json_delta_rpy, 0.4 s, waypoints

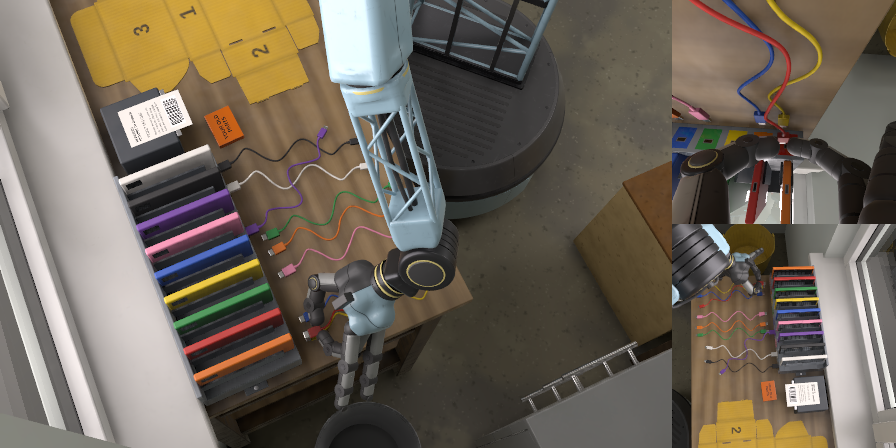R 836 -18 779, 45 -45 -77, 69 73 -2, 8, tips 0 -17 158, 30 126 156, 0 14 161, -30 127 155. Camera 1074 108 2052, -31 -13 -94, -38 92 0

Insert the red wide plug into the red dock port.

{"arm": {"position": {"x": 12.2, "y": 2.8, "z": -4.1}, "grip": 0.00, "thumb": {"thumb_x": 0.0, "thumb_y": 18.0, "thumb_z": -11.8}, "index": {"index_x": 0.0, "index_y": 0.3, "index_z": -0.3}, "middle": {"middle_x": 0.0, "middle_y": -30.7, "middle_z": -23.3}, "ring": {"ring_x": 0.0, "ring_y": 0.1, "ring_z": -0.1}}}
